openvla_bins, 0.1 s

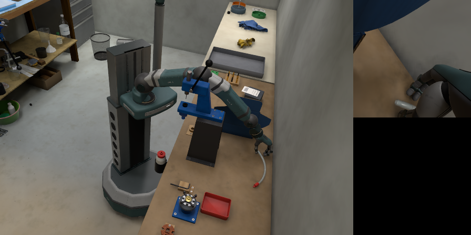R 484 201 1589, -11 84 54, 99 16 -5, 31, tips 15 24 125, 21 70 126, 4 70 125. Base. Camera 1169, 9 -75 -66

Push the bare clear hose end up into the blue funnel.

128 128 128 128 128 128 81 128 128 128 128 128 128 128 128 128 128 128 128
